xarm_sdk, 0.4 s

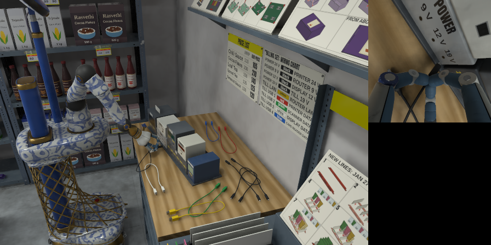R 436 -302 882, 68 -2 -73, 34 -88 34, 0, tips 0 -9 133, 5 3 131, -7 6 134. Base. Camera -1 -1678 1790, 36 81 -46, 91 -41 -2
arm.set_servo_cartesian([435.5, -302.4, 882.0, 154.9, -36.3, 36.7])
arm.set_gripper_position(1)
arm.move_thumb(0.0, -9.0, 132.9)
arm.move_index(5.4, 2.7, 131.3)
arm.move_middle(-7.1, 5.9, 133.6)
base.move(0.0, 0.0, 0.0)

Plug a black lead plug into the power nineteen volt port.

arm.set_servo_cartesian([446.7, -296.7, 881.0, 156.6, -34.8, 30.7])
arm.set_gripper_position(0)
arm.move_thumb(0.0, 0.9, 125.9)
arm.move_index(-5.6, -3.4, 122.3)
arm.move_middle(5.9, -3.1, 121.6)
